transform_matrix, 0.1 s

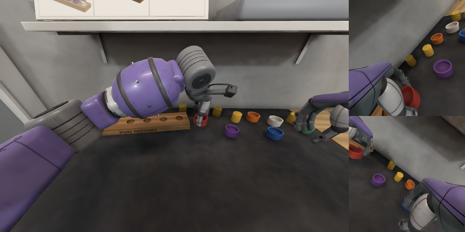R 446 -346 127, 0 0 -100, 100 0 0, 25, tips 15 27 124, 21 67 125, 4 67 126, -12 67 122. L 572 -100 78, -1 0 -100, -91 42 1, 43, tips 15 -16 124, 24 -73 125, 7 -75 125, -10 -43 56. Base. Head 0 35. Camera 223 0 335, 82 0 -57, 0 -100 0
right matrix: 0.000 1.000 0.005 0.446 1.000 0.000 0.001 -0.346 0.001 0.005 -1.000 0.127; gripper: 0.025; thumb: 0.015 0.027 0.124; index: 0.021 0.067 0.125; middle: 0.004 0.067 0.126; ring: -0.012 0.067 0.122
left matrix: -0.417 -0.909 -0.005 0.572 -0.909 0.417 0.003 -0.100 0.000 0.006 -1.000 0.078; gripper: 0.043; thumb: 0.015 -0.016 0.124; index: 0.024 -0.073 0.125; middle: 0.007 -0.075 0.125; ring: -0.010 -0.043 0.056
base: 0.000 0.000 0.000
head: 0.001 0.612

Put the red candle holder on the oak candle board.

right thumb: 0.015 0.026 0.124
left matrix: -0.385 -0.923 -0.005 0.575 -0.923 0.385 0.003 -0.060 0.000 0.006 -1.000 0.078; gripper: 0.028; thumb: 0.016 -0.039 0.120; index: 0.023 -0.062 0.123; middle: 0.006 -0.063 0.122; ring: -0.010 -0.042 0.056
